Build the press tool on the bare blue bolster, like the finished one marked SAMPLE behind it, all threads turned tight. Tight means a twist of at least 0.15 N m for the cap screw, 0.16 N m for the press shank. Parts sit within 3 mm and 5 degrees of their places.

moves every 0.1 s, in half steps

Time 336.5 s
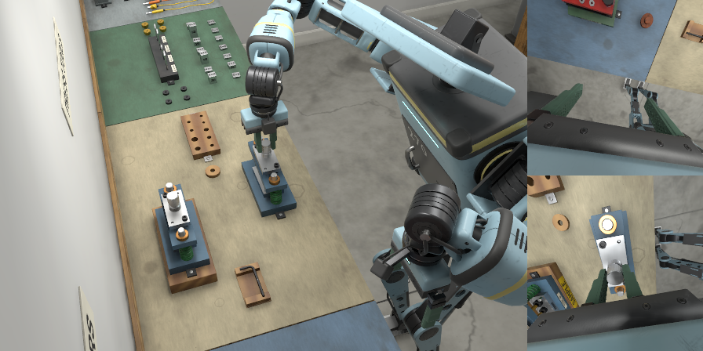C546 R491757526500600500598500522027e514684597 L555716386501600500470500595110e619696364

R500502500502610500500
R500502500502610500500e505478490
R500502500500612500500
R500502498500612500500
R500502498502612500500e505480488
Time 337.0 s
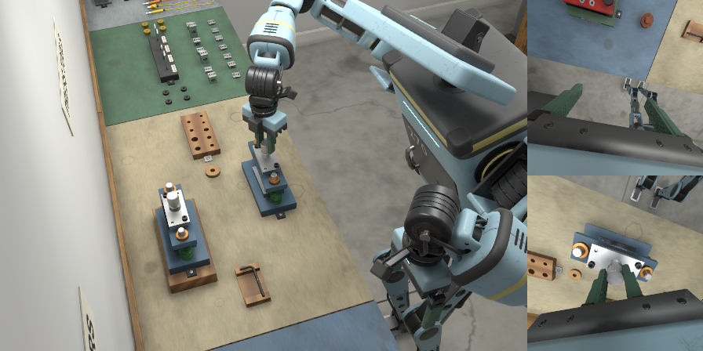C546 R491757526500600500568500427027e516680595 L555717386501600500470500595110e619696364

R500502498500610500500
R500502498500612500500
R500502498500612500500e509472485
R500502498500610500500
R500500498500608500500e505484490
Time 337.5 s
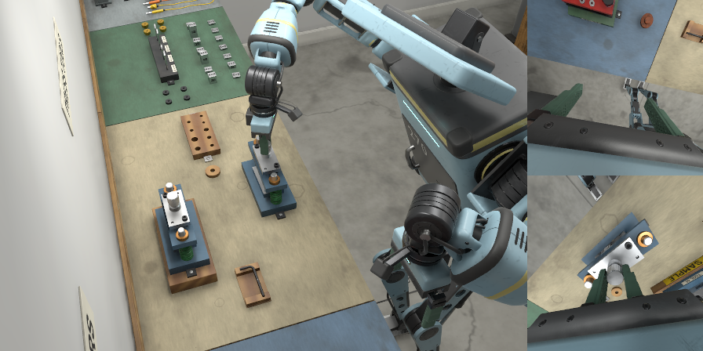C546 R491757526500600500472500404027e518673592 L555716386501600500470500595110e619696364

R500500498500606500500e500498496
R500500498500606500500
R500500498500606500500e500500498
R500500498500608500500
R500500498500608500500
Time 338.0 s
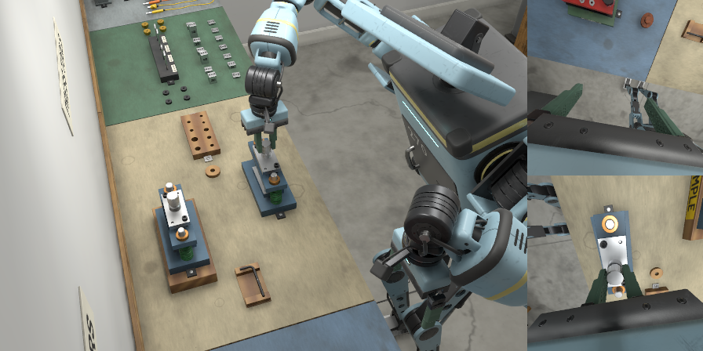C546 R491757526500600500404500472027e519672591 L555716386501600500470500595110e619696364

R500500498500574500500
R500500498500530500500
hold
hold
R500502498500498500510
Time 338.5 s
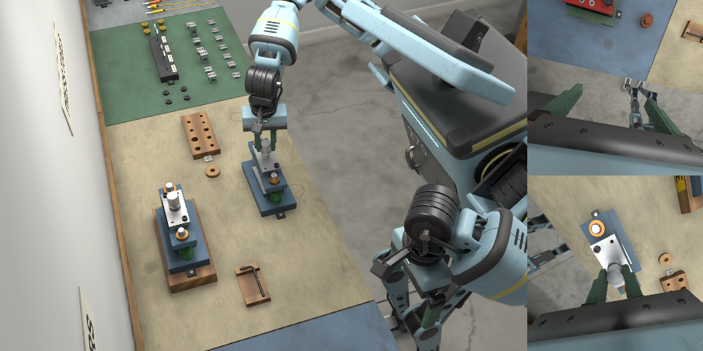C546 R491757526500600500400500495028e519670590 L555716386501600500470500595110e619696364

hold
hold
hold
R500500500500494500500
R500500500500480500500e493518512
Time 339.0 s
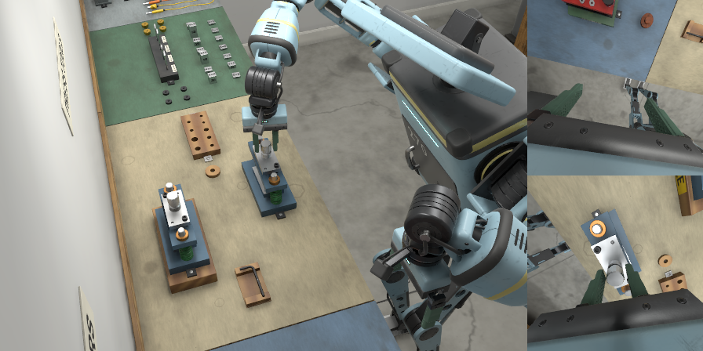C546 R491757525500600500400500491037e519670590 L555716386501600500470500595110e619696364

R500502500500458500500e484542527
R500502502500426500500e476568538
R500500502500402500500
R498500502500394500500
R500500498500392500500
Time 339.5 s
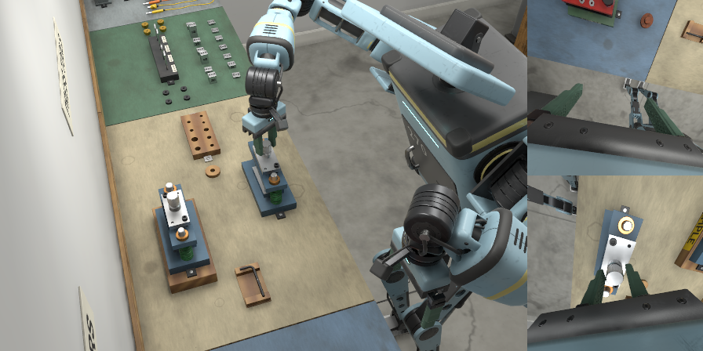C546 R490757526500600500436500423037e515682596 L555716386501600500470500595110e619696364

R500502500500390500500
R500500500500392500500
R500500500500392500500e496512502
R500500500500392500500
R500500500500392500500
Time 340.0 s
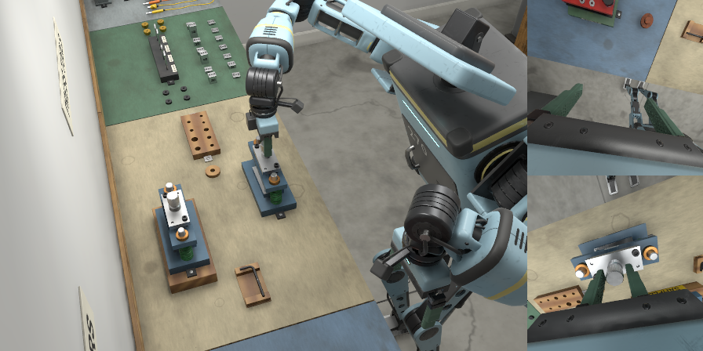C546 R491757525500600500532500405037e513687598 L555716386501600500470500595110e620696364

R500502500500392500500e496514502
R500500500500392500500
R500500500500392500500
R500500500500392500500e498510504
R500500500500392500500
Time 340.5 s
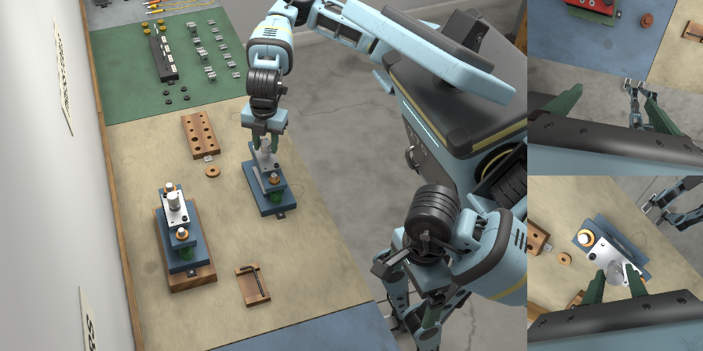C546 R491757525500600500597500477037e512691599 L555716386501600500470500595110e619696364

R500500500500392498500
R500502500500390498500e498510504
R500500500500390500500
R500498500500392500500
R500500500500392500500e498510502
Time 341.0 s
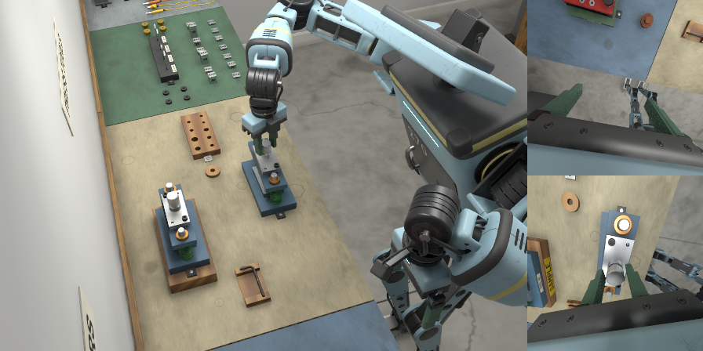C546 R491757525500600500570500571037e512694599 L555716386501600500470500595110e619696364

R500500500500392500500
R500500500500392500500
R500502500500392498500e498508500
R500500500500392500500
R500500500500390500500
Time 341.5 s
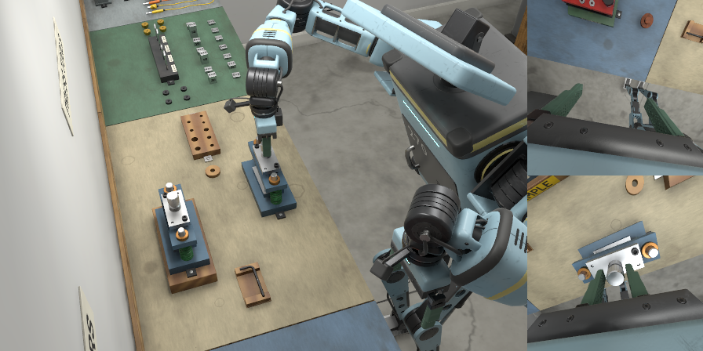C546 R491757525500600500477500597037e511696600 L555716386501600500470500595110e620696364

R500502500500390500500e498508500
R500500500500392500500
R500498500500392500500
R500500500500410500500e500504502
R500502500500450500500
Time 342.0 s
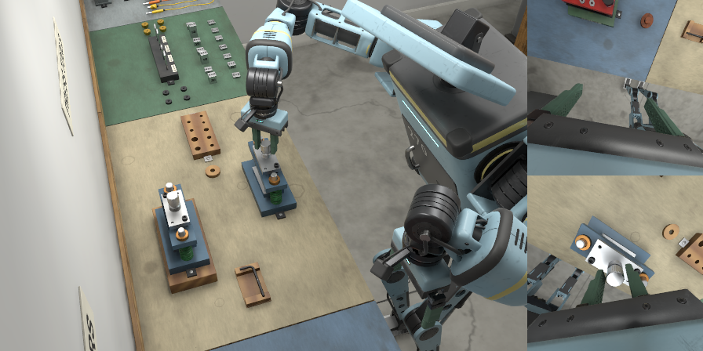C546 R491757525500600500409500541037e511699600 L555716386501600500470500595110e619696364

hold
hold
hold
hold
R500500502500500500463
hold
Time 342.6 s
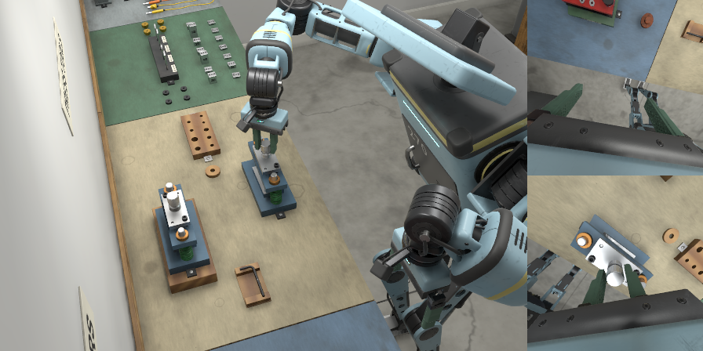C546 R491757525500600500408500539027e511699600 L555717386501600500470500595110e620696364

hold
hold
R500500500500508500500
R500500500500546500500
R500500500500588500500
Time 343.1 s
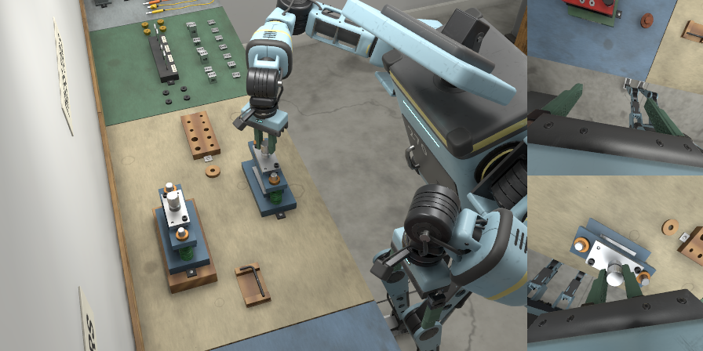C546 R491757525500600500419500559027e511699600 L555717386501600500470500595110e620696364

R500500500500608500500e502490500
R500500500500612500500
R500500500500612500500
R500500500500610500500e502488498
R500498500500610500500
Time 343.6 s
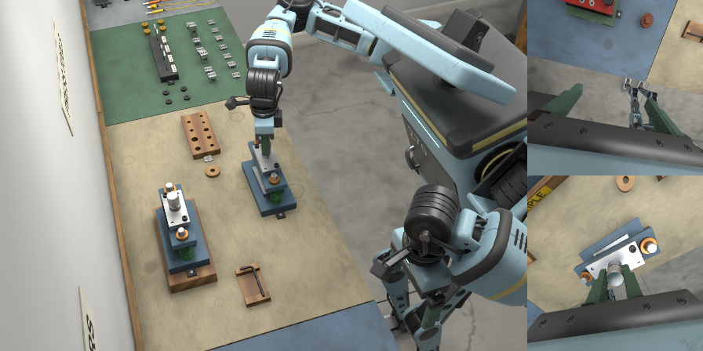C546 R491757525500600500510500600027e511696600 L555717386501600500470500595110e620696364

R500498500500612500500
R500498500500612502500e504486502
R500498500500610502500
R500498500500610500500
R500498500500612500500e502490498
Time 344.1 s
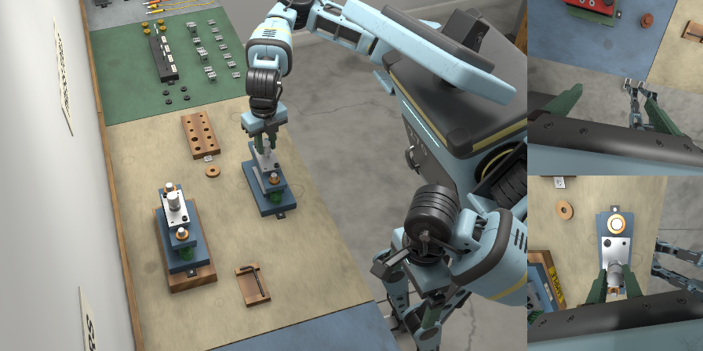C546 R491757525501600500591499542027e512694599 L555717386501600500470500595110e620696364

R500498500500612502500
R500498500500612502500e504484500
R500498500500610502500
R500498500500612500500
R500498500502612500500e502486496
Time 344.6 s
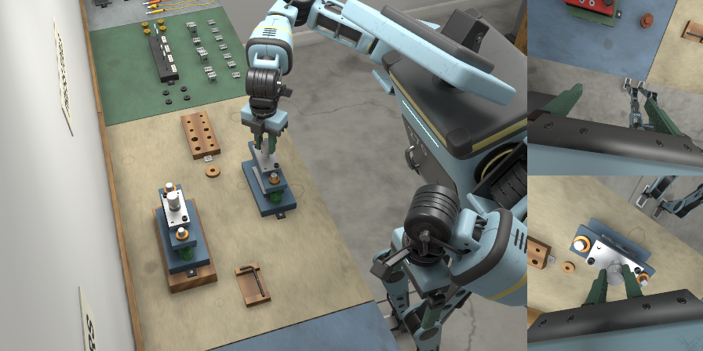C546 R491758525501600500581499442027e513691599 L555716386501600500470500595110e619696364

R500498500502610502500
R500498500500610502500e506480494
R500498500502612500500
R500498500502612500500
R500498500500612500500e506480494
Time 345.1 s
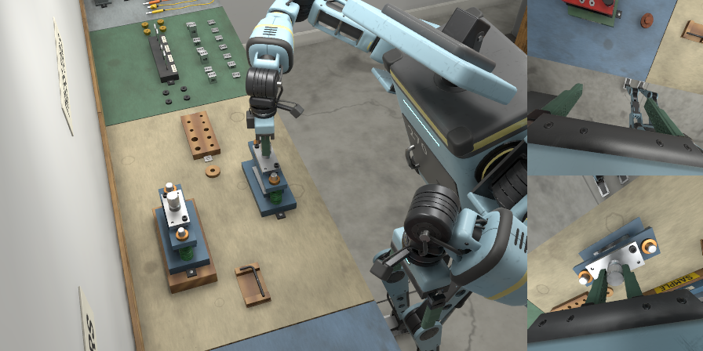C546 R491758526500600499491499400027e513687598 L555717386501600500470500595110e620695364

R500496500500612500500
R500496500502612500500
R500496500500610500500
R500496500500610500500
R500496500500612500500e507476491
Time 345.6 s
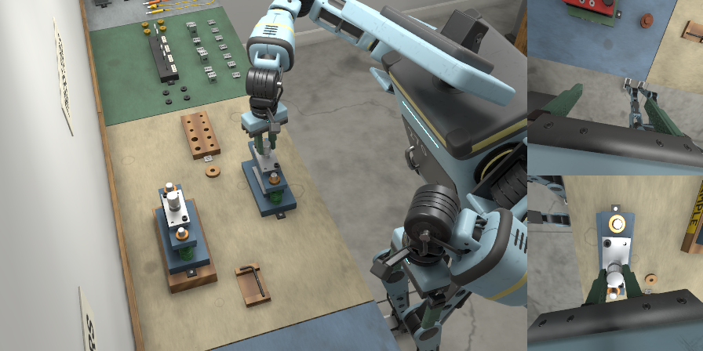C546 R491758526500600500410500457027e515683597 L555716386501600500470500595110e619696364

R500496500500604500500
R500496500500564500500
R500496500500524500500
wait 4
R500494500
R500492500
hold
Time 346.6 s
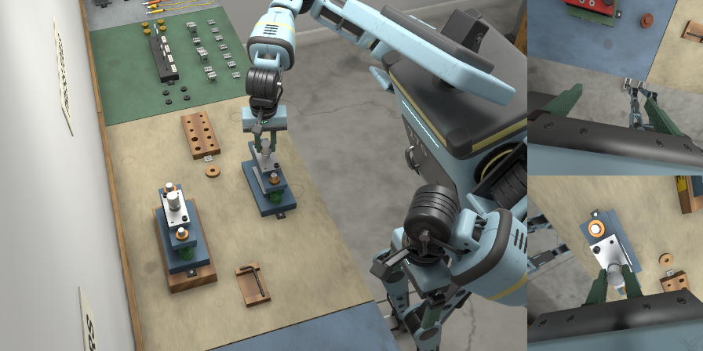C546 R491758526500600500400500495027e516680595 L555717386501600500470500595110e619696364

hold
R500492500500500500510
hold
hold
hold
R502504500502492500500
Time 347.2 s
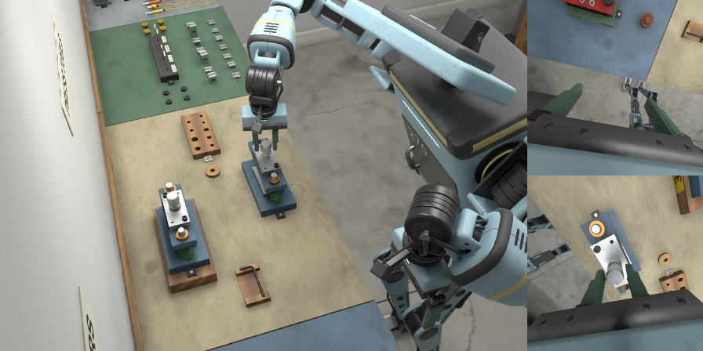C546 R491757526500600500400500496037e516680596 L555717386501600500470500595110e619696364

R502502500500478500500
R502502500500454500500
R500502502500422500500
R500502500500400500500e496512504
R500500500500392500500
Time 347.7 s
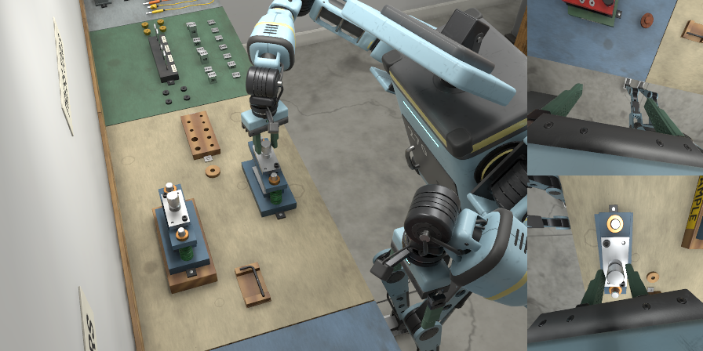C546 R491757526500600500417500444037e515682597 L555717386501600500470500595110e619696364

R500500500500392500500
R500500500500392500500
R498500500500392500500e496512502
R500500500500392500500
R500500500500392500500
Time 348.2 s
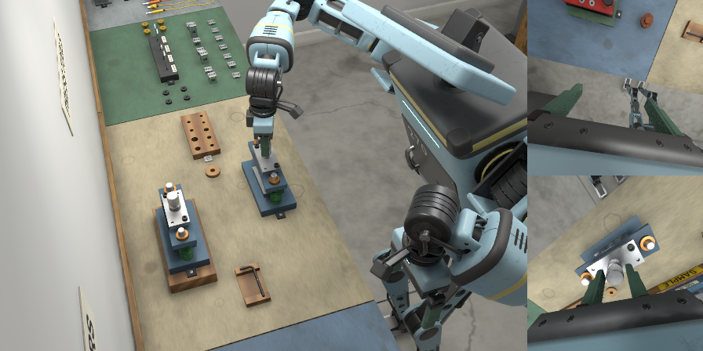C546 R491757525500600500504500400037e514687598 L555717386501600500470500595110e620696364

R500500500500390500500
R500500500500390500500e498510504
R500500500500392500500
R500500500500392500500
R500500500500392500500e498510504
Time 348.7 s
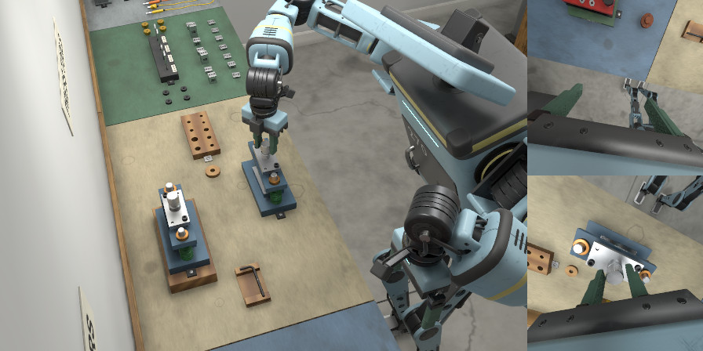C546 R491757525500600500587500451037e513691599 L555717386501600500470500595110e619696364

R500500500500392500500
R500498500500392500500
R500502500500392498500e498508502
R500500500500392500500
R500500500500392500500
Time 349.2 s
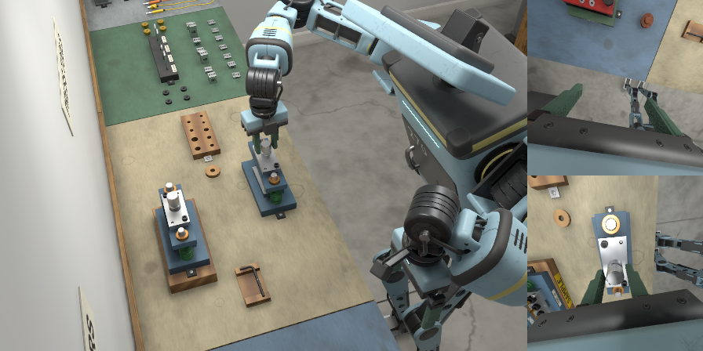C546 R491757525500600500588500548037e512693599 L555717386501600500470500595110e619696364

R500500500500392500500
R500500500500392500500e498508500
R500500500500390500500
R500500500500392498500
R500500500500392498500e498508500
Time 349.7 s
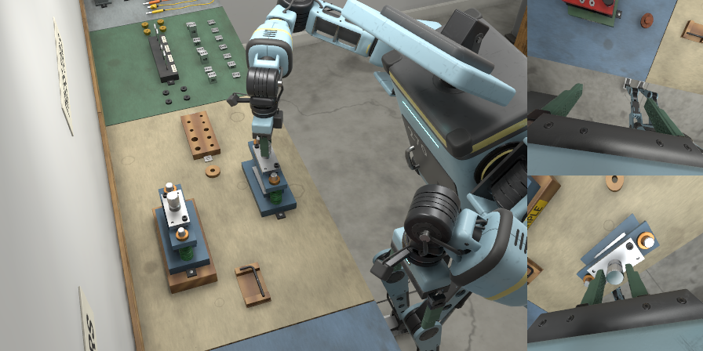C546 R491757525501600500505500600037e511697600 L555717386501600500470500595110e619696364

R500500500500392500500
R500500500500390500500
R500500500500390500500e500506504
R500500500500392500500
R500500500500414500500
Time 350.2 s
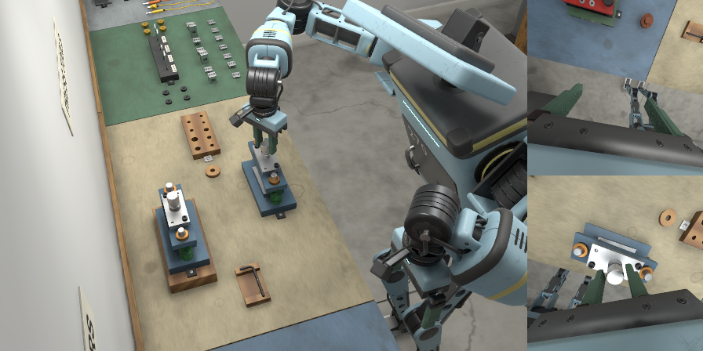C546 R491757525500600500418500557037e511699600 L555716386501600500470500595110e620696364

R500502500500454500500
hold
hold
hold
hold
R500502500
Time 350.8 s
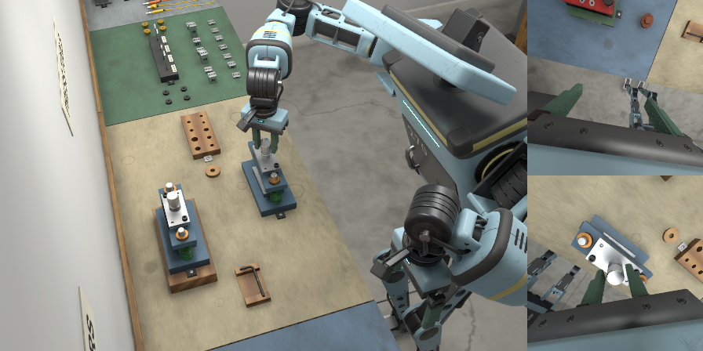C546 R491757525500600500408500539037e511700600 L555717386501600500470500595110e620696364

R500504500
hold
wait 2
R500500502
R500500502500500500463
hold
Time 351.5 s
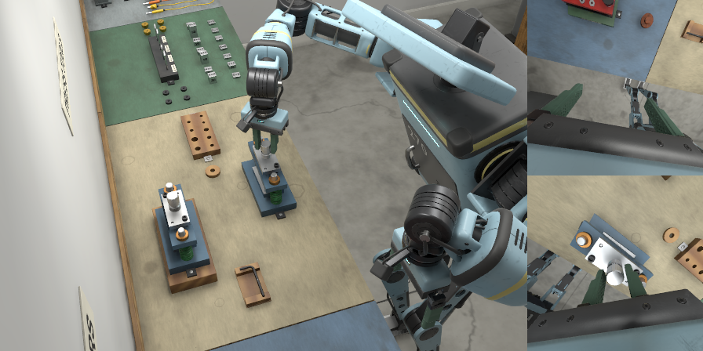C546 R491758526500600500408500539028e511700600 L555717386501600500470500595110e620696364

hold
hold
R500500500500508500500
R500500500500546500500e502492502
R500500500500588500500
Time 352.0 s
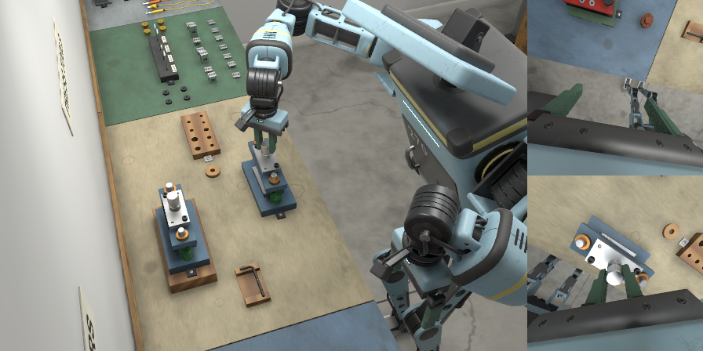C546 R491758526500600500415500552027e511699600 L555717386501600500470500595110e620696364

R500500500500608500500
R498500500500610500500e502488500
R498500500500610500500
R498500500500612502500
R498500502500612502500e504490504
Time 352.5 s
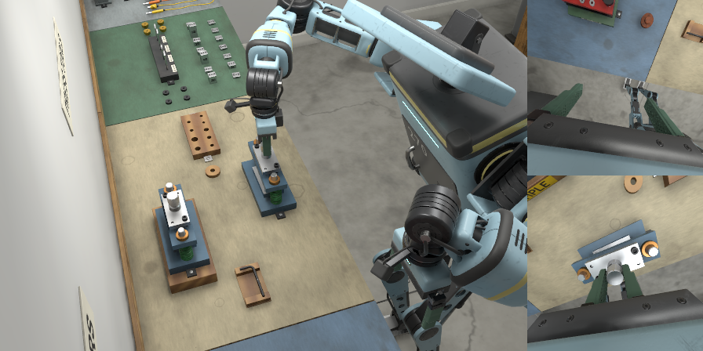C546 R491758525501600500500500600027e511697600 L555716386501600500470500595110e619696364

R498500502500612502500
R498500502500610502500
R498498502500612502500e502488498
R498498502500612502500
R498498502500612502500e504486500
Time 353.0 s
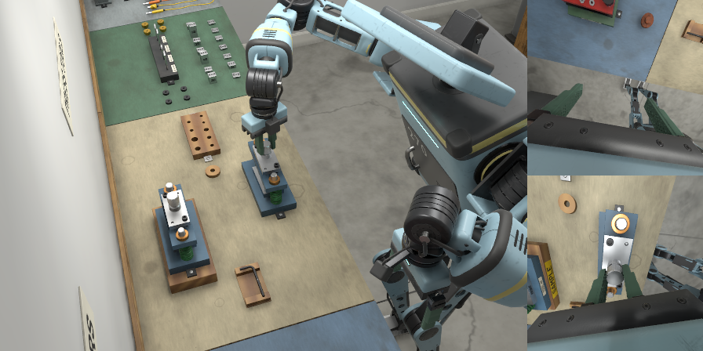C546 R491758525501600500586500550027e512695600 L555717386501600500470500595110e619696364

R498498502500610500500
R498498504500610500500
R500498504502612502500e504482500
R500498504502612500500
R500498502500612500500
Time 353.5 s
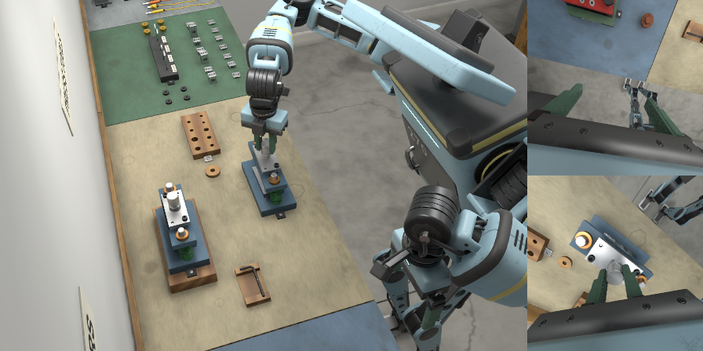C546 R491758525500600499587499451027e513691599 L555717386501600500470500595110e619696364

R500498502502612500500
R500498502502612500500e504484494
R502498502500610500500
R502498502502610500500e506478496
R502498502502612500500
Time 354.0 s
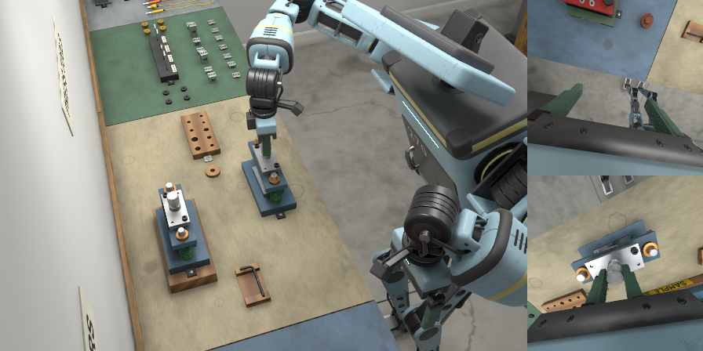C546 R490758526500600499502499400027e513688598 L555716386501600500470500595110e619696364

R502498502500612500500
R502498500500610500500
R502498500500610498500e505478492
R502496500500612498500
R502496500500612500500
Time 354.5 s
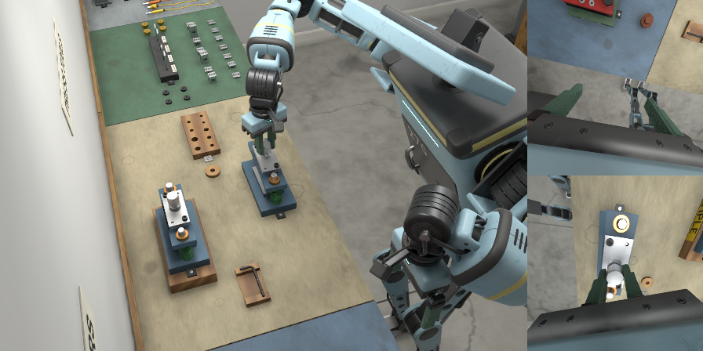C546 R491758526500600500415500448027e515683597 L555717386501600500470500595110e619696364

R500496500500604500500
R500496500500564500500
R500496498500524500500
hold
hold
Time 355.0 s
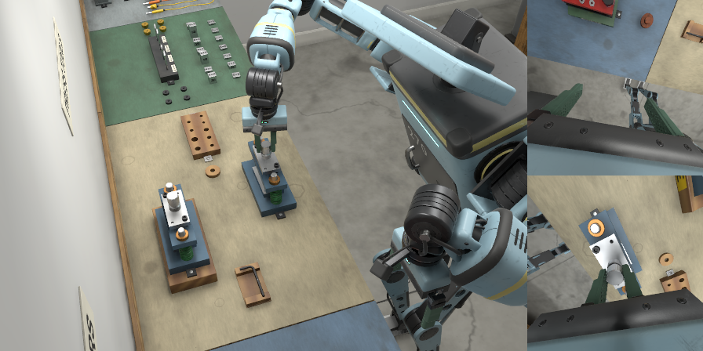C546 R491758526500600500400500496027e515681596 L555716386501600500470500595110e619696364

R500496500500498500510
hold
R500496500500500500500
hold
R500502500500498500500
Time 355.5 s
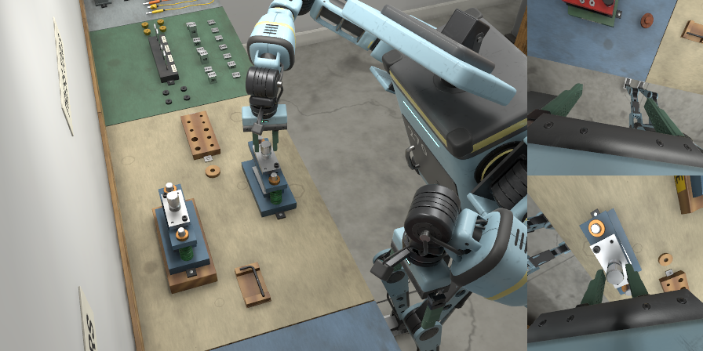C546 R491757526500600500400500495037e515681596 L555717386501600500470500595110e619696364

R500504500500484500500
R502504500500466500500
R502502500500434500500e498508504
R500502500500406500500
R500502500500396500500
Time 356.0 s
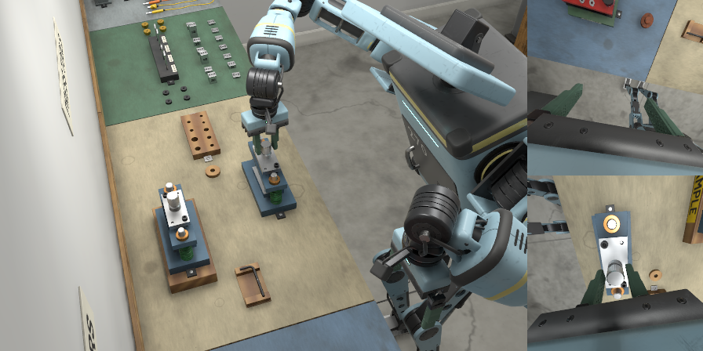C546 R491758526500600500413500450037e514684597 L555717386501600500470500595110e619696364

R498500500500394500500e496514506
R500500502500392500500
R500500502500392500500
R500500500500390500500e496512500
R500500500500390500500
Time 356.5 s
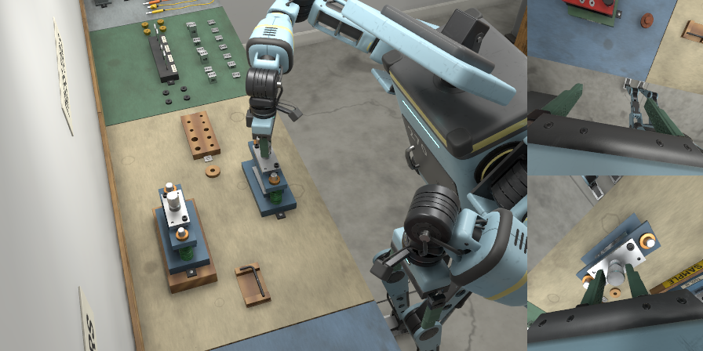C546 R491758526501600500496500400037e513688598 L555717386501600500470500595110e619696364

R500500500500392500500
R500500500500392500500
R500500500500392500500e498508502
R500500500500392500500
R500500500500392500500
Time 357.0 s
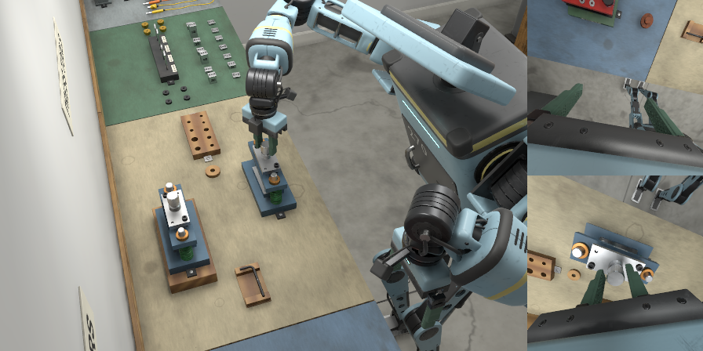C546 R491758526500600500583500444037e512691599 L555716386501600500470500595110e620696364

R500502500500392500500e498510504
R500500500498392500500
R500498500498392500500
R500500500500392500500e498508500
R500502500500392500500
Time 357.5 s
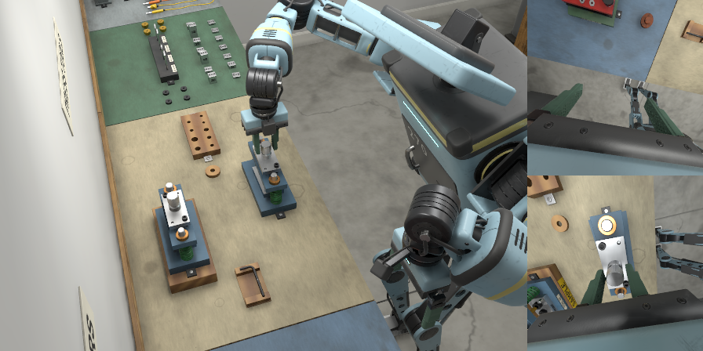C546 R491758526500600500591500540037e512694600 L555716386501600500470500595110e619696364

R500500498500392500500
R500500500500392500500e498508500
R500500500500392500500
R500500500500392500500
R500500500500392500500e498508500
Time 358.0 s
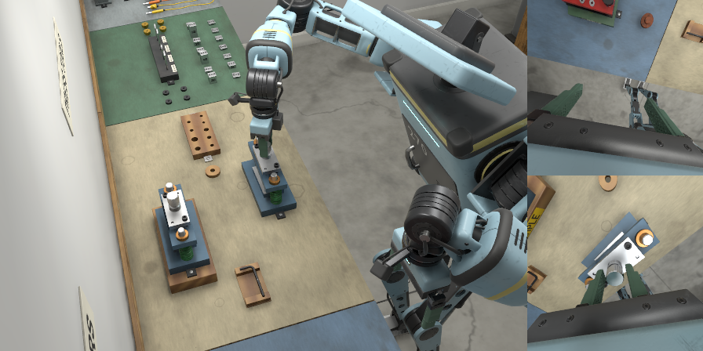C546 R491758526500600500514500599037e511697600 L555717386501600500470500595110e620696364

R500500500500392500500
R500500500500392500500
R500500502500392500500e500504502
R500500502500392500500
R500500500500398500500
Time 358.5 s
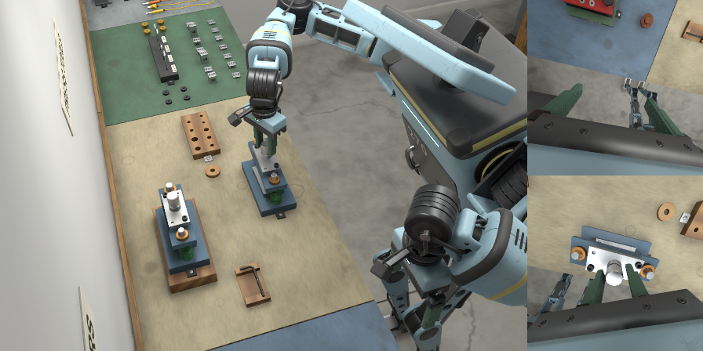C546 R491758526500600500423500564037e511699600 L555716386501600500470500595110e620696364

R500502500500438500500
R500500498500478500500
R500500500500496500500
hold
R500500500
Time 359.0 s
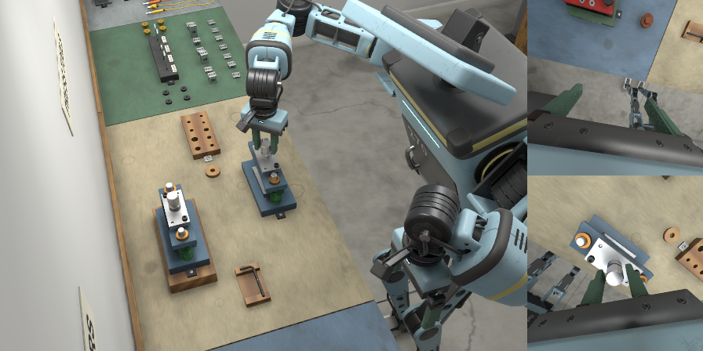C546 R491758526500600500408500540037e511700600 L555717386501600500470500595110e619696364

hold
hold
R500500498500500500463
hold
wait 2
R500500500500508502500
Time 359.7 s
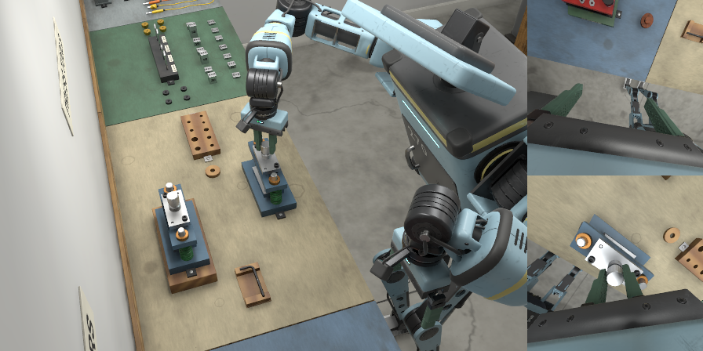C546 R491758525500600500408500540027e511700600 L555716386501600500470500595110e619696364

R500500500500546500500e502490500
R500500500500588500500
R500500500500608502500
R500500500500610500500e502490500
R500500500500610500500
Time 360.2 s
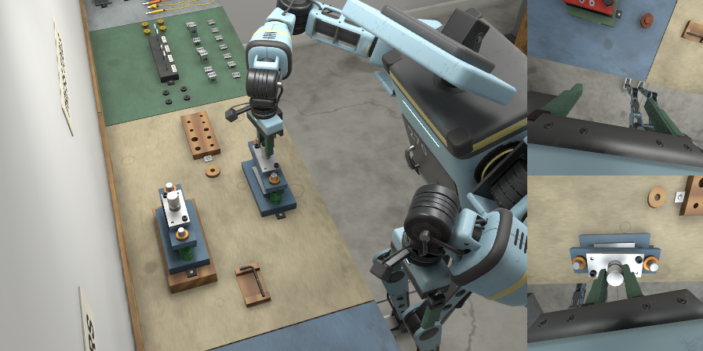C546 R491758525500600500460500592027e511698600 L555717386501600500470500595110e620696364

R500500500500610502500
R500500500500610500500e502490500
R500498500500612500500
R502498500500612502500
R500498500500610502500e502490498
